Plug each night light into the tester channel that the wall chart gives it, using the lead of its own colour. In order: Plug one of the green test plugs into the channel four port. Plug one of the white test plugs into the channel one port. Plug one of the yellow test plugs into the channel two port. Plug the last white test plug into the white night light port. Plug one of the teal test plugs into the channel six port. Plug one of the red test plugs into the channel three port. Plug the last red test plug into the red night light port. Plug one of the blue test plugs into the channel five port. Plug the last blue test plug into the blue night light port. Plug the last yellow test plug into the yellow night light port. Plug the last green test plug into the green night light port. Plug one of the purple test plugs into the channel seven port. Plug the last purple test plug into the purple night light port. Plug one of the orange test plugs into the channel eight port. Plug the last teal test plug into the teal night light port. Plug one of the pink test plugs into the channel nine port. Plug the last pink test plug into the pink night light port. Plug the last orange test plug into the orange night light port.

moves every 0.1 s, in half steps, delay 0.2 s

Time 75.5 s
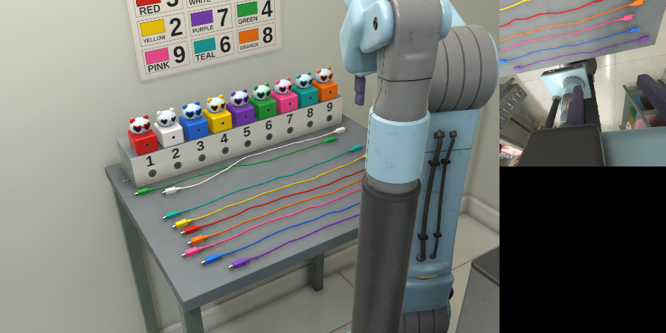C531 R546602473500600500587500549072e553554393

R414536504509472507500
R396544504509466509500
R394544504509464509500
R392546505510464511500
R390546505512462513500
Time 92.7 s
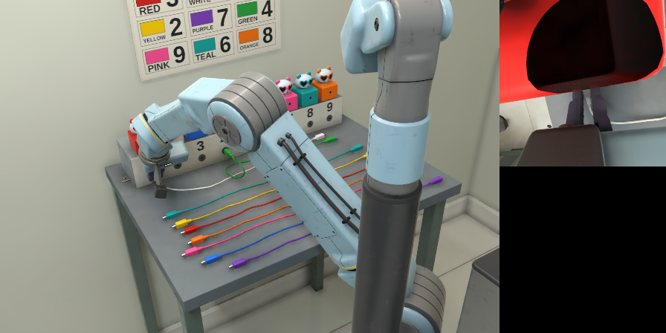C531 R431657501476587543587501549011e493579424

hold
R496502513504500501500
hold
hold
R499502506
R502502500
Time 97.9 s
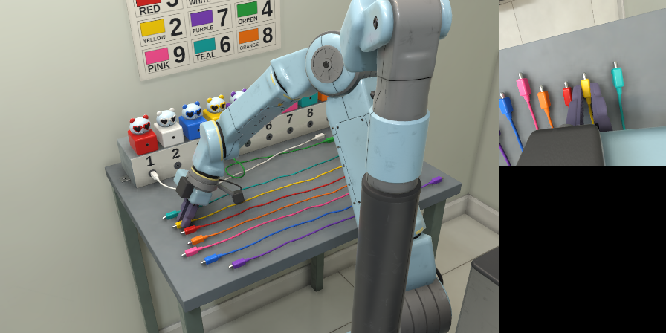C531 R453663461457587476450499587011e532568442

R497452523498538500500
R496456531500548500500
R497462539500552500500
R496470545500554500500
R495478553500556500500
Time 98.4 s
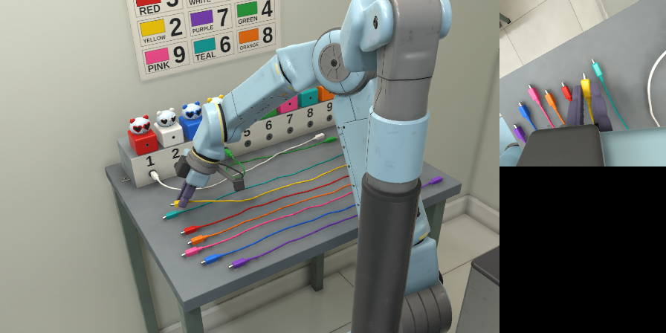C531 R453651466451587490479500598011e534564433

R494488559500556500500
R497494563500554500500
R497500563500554500500
R496500561500554500500
R496502559500556500500
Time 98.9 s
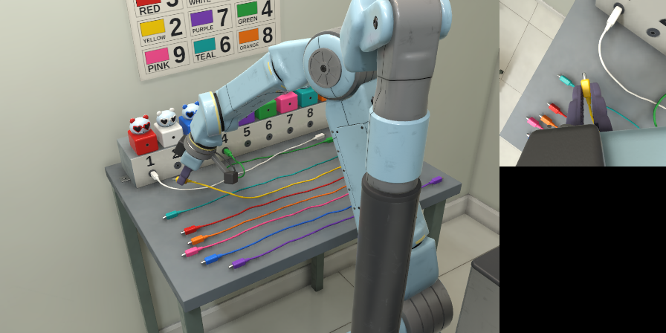C531 R452647482452587515530500595011e530562428

R496502557502558500500
R497502551502556500500
R496504547500554498500
R496506543500548498500
R494508533500536500500
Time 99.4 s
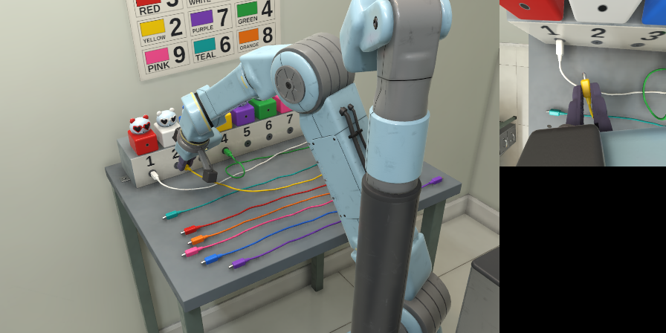C531 R450647497466586537574500568011e518565425

R494512527500522500500
R491514523500510500500
R494510515
hold
hold
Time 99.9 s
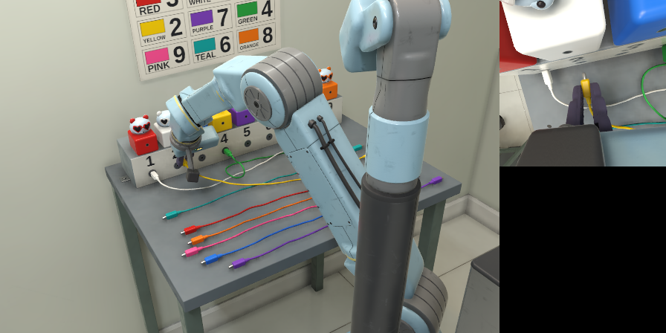C531 R448650505476587544587500548011e506571425

R494508499502500500500
R490516499
R492524501
R497524505
R495522507
R495516509
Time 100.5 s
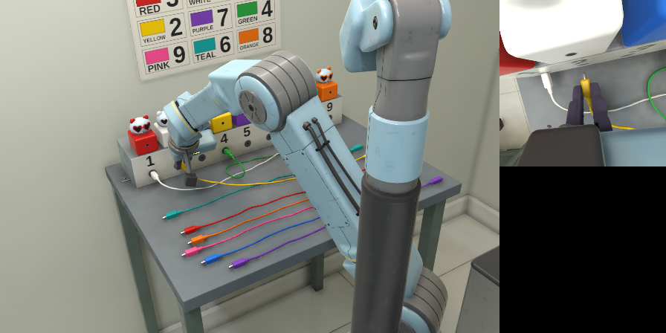C531 R447653505476586545587500548011e504572426

R496508513
R494504515
R492500515
R492500515
R490500517
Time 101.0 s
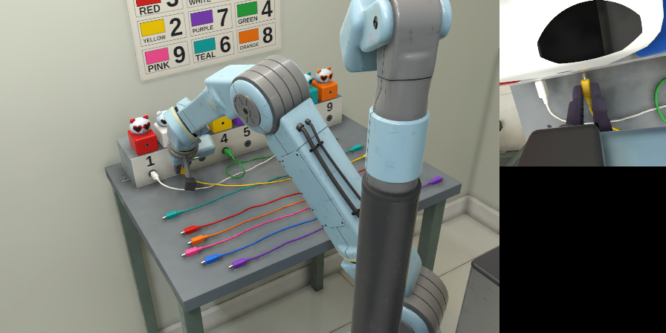C531 R446657508476586544587500549011e502575429

R489500520
R490500517
hold
hold
R497500505
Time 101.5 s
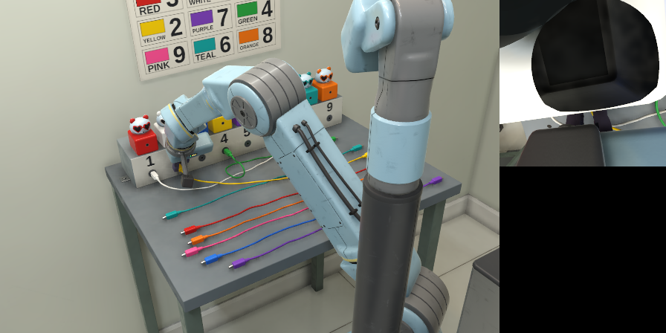C531 R444657510476587543588500548011e500576431

R500500498
R501500496
hold
hold
R500500500
hold
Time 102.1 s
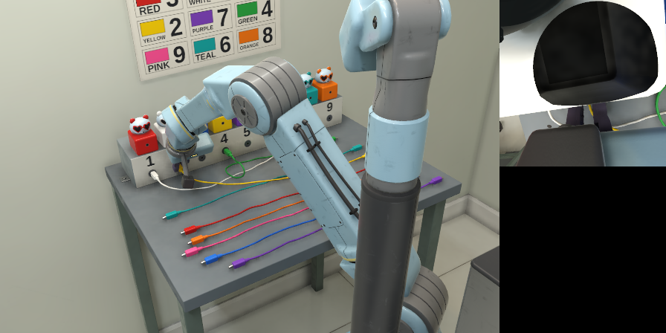C531 R444657510475586545587500549011e501576430

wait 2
R498500500500500500510
R498500500500500500507
R500500500
hold
R501494496
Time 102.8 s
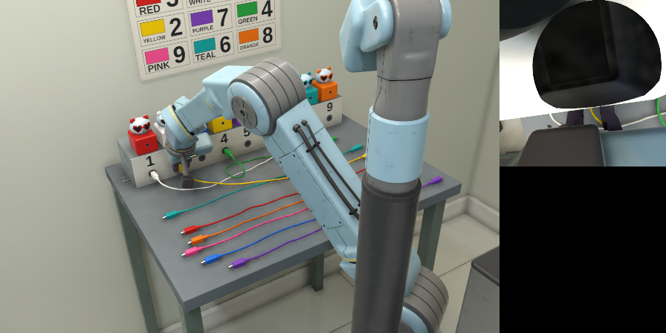C531 R444657510476586545587500549018e501576430

R505480489
R516468486500504500500
R537460493500512502500
R562462508498524502504
R588468524498534502500
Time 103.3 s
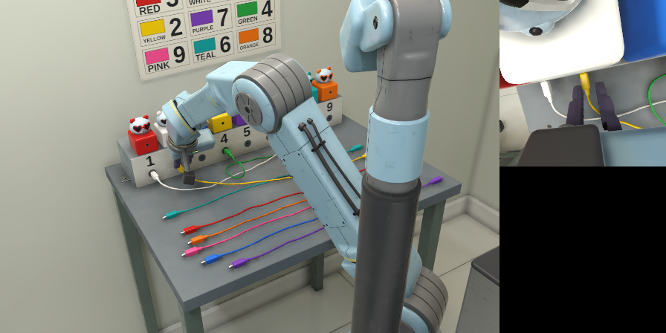C531 R447652508476586545589500547018e503574428

R602476537498542502500
R605482542498544502500
R605486546500544502500
R606490548501544504500
R606492550501546504500
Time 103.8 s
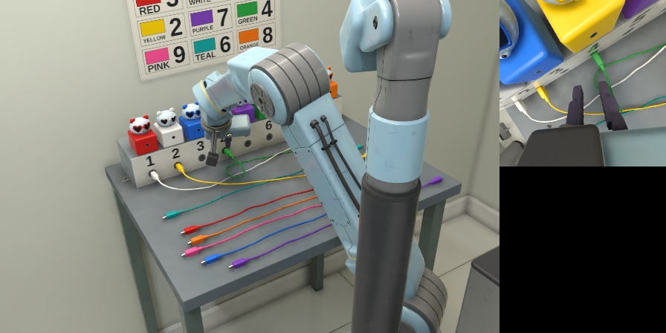C531 R472645517491586550599503513022e509569424

R606494552500546502500
R602496553500544502500
R602498553501544504500
R602500555501544504500
R601506557500544502500
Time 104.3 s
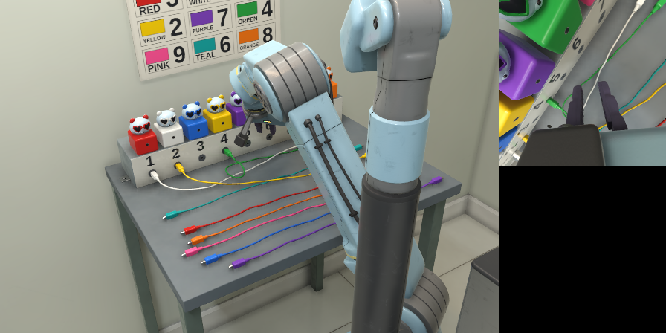C531 R500643531509586550596506471022e510570430

R599518561500544502500
R595530562502542502500
R587540563502540502500
R568546555502532502500
R546544542502524502500
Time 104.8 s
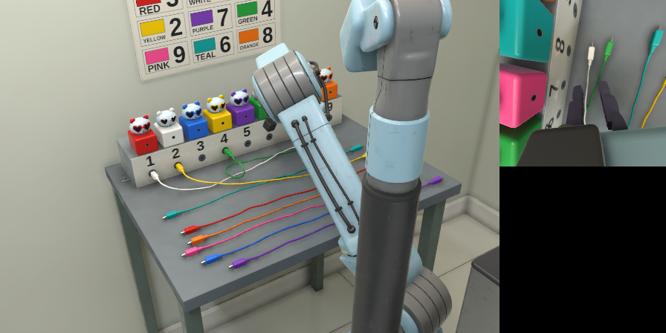C531 R527648547527586543576509435022e509579446

R521536523
R506526511500504500500
R501512504
hold
hold
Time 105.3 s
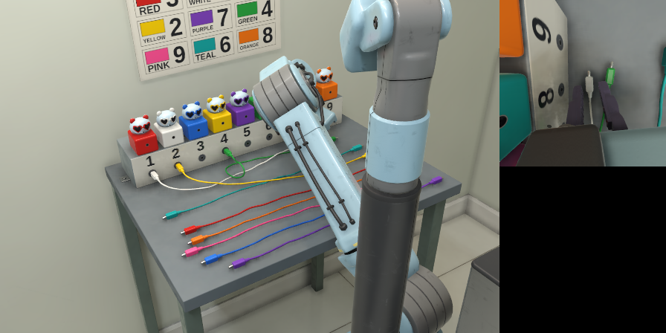C531 R535657555532586539565510425022e509590459

hold
R498510500
R498518502500500502500
R498522502
R500518500
R498512500
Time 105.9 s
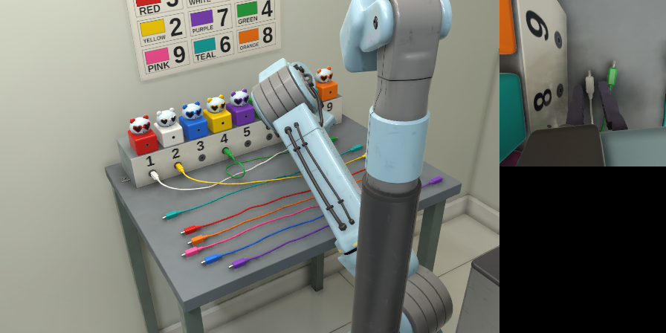C531 R534659556532586539565510425022e509591459

R500508500500500500478
hold
hold
hold
hold
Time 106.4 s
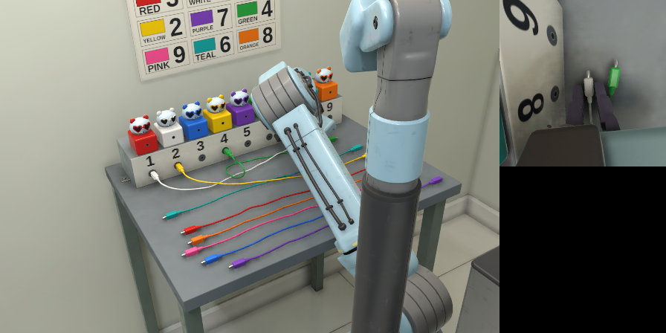C531 R534662556531586539565511425012e508592460

hold
R500498500
R500484498
R495468493500496500500
R480452472500484500500
R463446451500470498500
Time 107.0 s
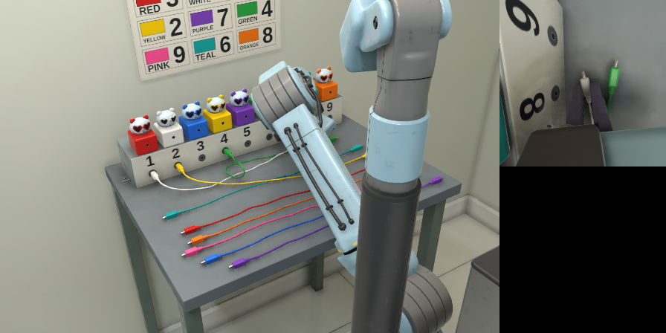C531 R534661556531586539565511425011e509591460

R447442435499462496500
R432448431497458496500
R418454432498458498500
R411460438498460498500
R401464439499460496500
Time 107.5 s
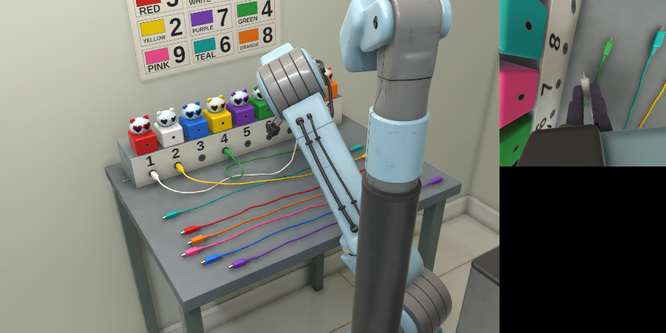C531 R523647542521586546584509446011e512576443

R397468441499460496500
R395472444497460496500
R394474446497460496500
R396476450499458496500
R394478450501456496500e496492470
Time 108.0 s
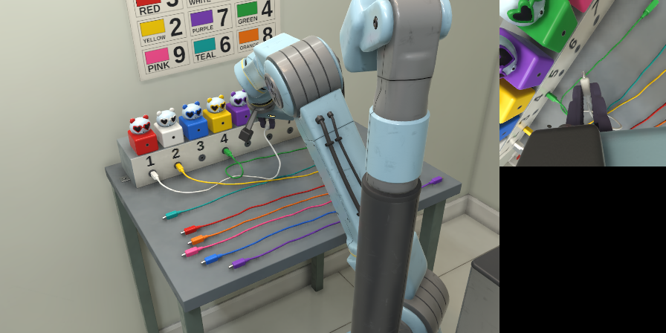C531 R497638525505586550598505481011e514567426

R398478451501456496500
R396480450499456496500
R401480453500456498500
R403484457500458498500
R417488467500466500500
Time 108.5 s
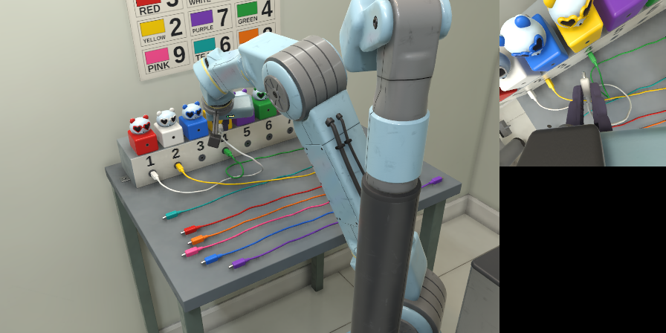C531 R469631511488586549598501522011e514565419

R435494479500474500500
R459504498500484500500
R479510509
R491508509
hold
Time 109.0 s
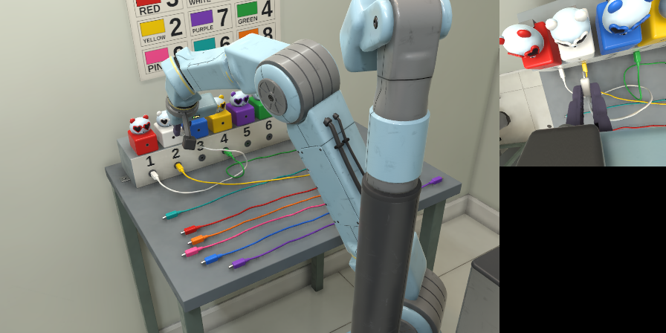C531 R449629504476587544588500548011e511566420

hold
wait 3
R502500502
hold
hold
hold
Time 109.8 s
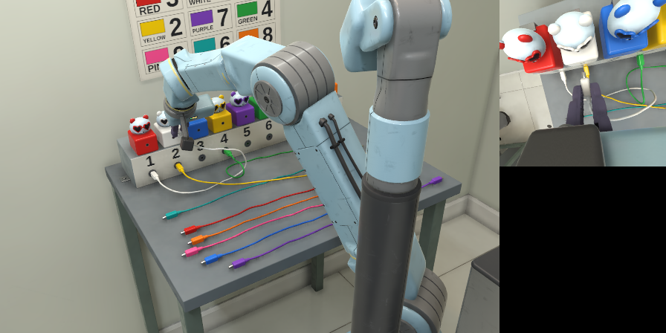C531 R448630505476586544588500548011e510567421

R498508498502500500500
R494518499504500501500
R494524501
R497526505
R495522509
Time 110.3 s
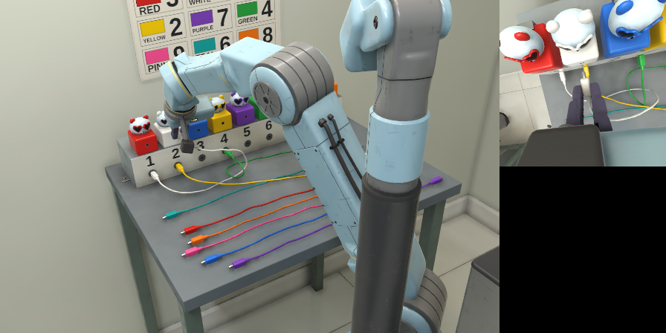C531 R448632505475586545587500548011e509567421

R493516511
R493508511
R494502513
R494500515
R492500517
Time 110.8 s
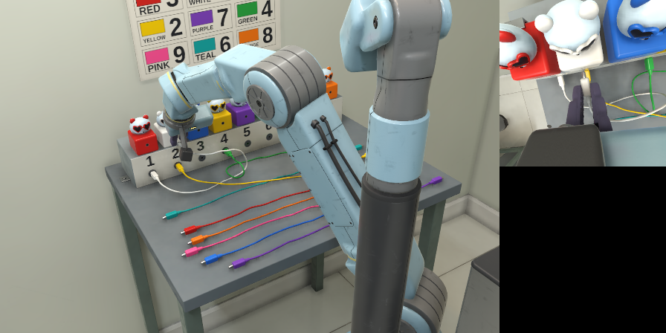C531 R446637507475585545587500548011e507570423

R490500517
R491500519
R490500517
hold
hold
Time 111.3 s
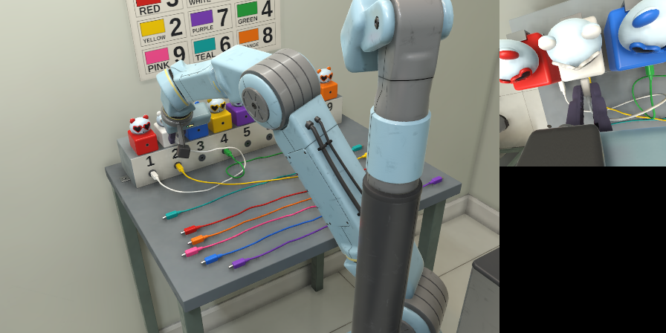C531 R445637510476586545588500548011e505571426

hold
R499500504
R502500498
R501500496
R502500498
R502500498
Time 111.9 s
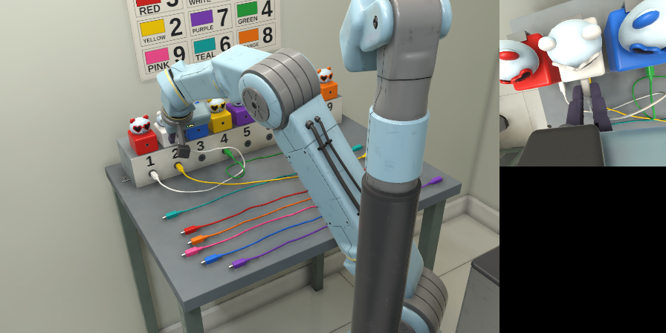C531 R445637510475586545588500548011e505571426

hold
R502500498500500500510
R502500498500500500507
R502500498
hold
R502498498
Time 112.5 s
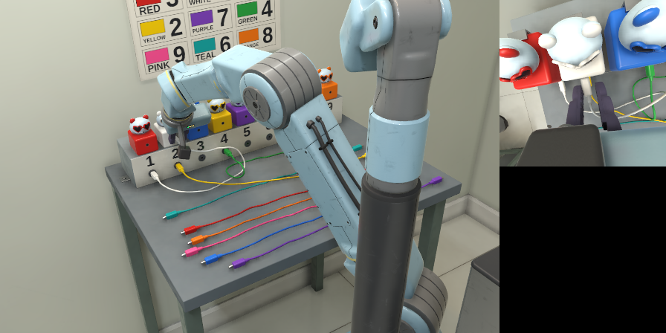C531 R445637509475585546587500549018e506571425

R503486494
R504472485500498500500
R504464473500488500500
R503468463498476498500
R504476455498464498500
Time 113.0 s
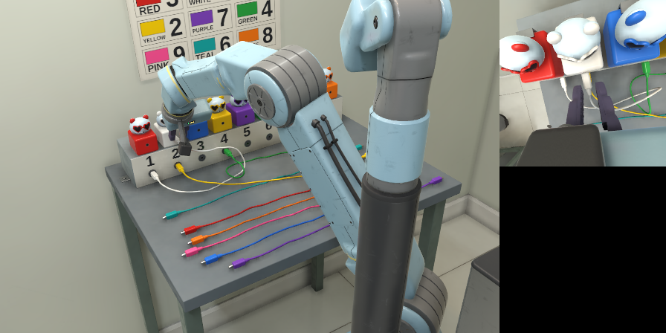C531 R446633507474585545587500550018e507569424

R501488451500454500500
R501498449500448500500
R499506448500448500500
R497514448498448500500
R497516450498448498500
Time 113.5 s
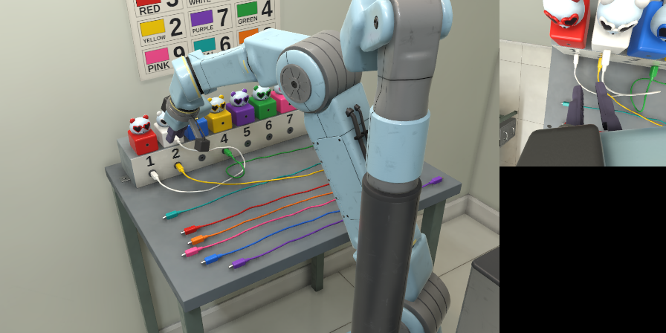C531 R446629494460586532561499579018e519563422

R498518454500448498500
R498518456500448500500
R500522458498448500500e508502515
R499524462500448500500
R499530462500446500500
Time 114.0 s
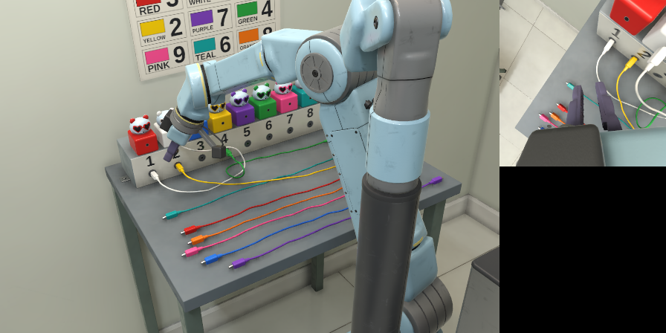C531 R446634481450586509517499599018e526562424

R503538465500448500500
R502552469500448498500
R502562473500450498500
R503566479500458500500
R504564485500468500500
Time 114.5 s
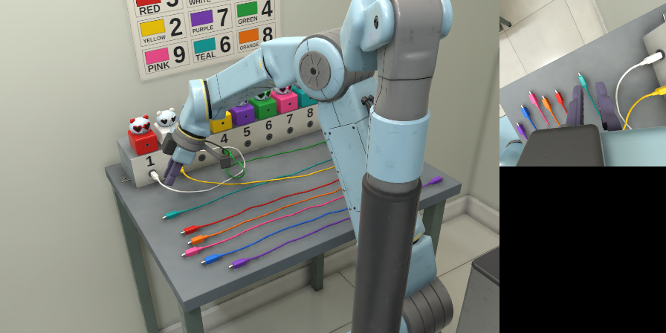C531 R446645472453587485469500595018e526564431

R503550492500482500500
R500534498
R500516500
R500506500500500500500
hold
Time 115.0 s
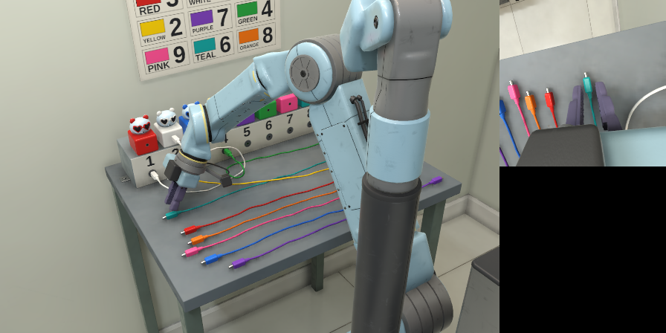C531 R447658469457587475450500587018e523569440

hold
R500508500
R500516498500498500500
R500520498
R500518500
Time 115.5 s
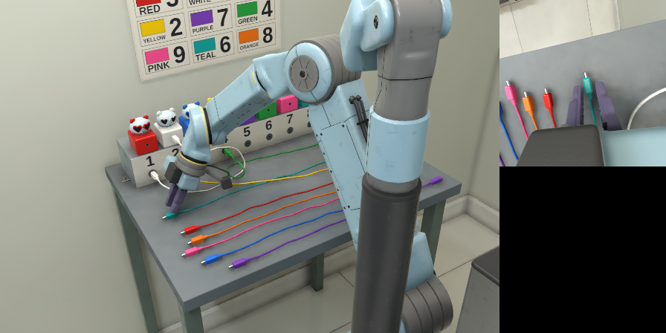C531 R447659469457587475450500587018e523570441

R500514500
R500508500500500500482
hold
hold
hold
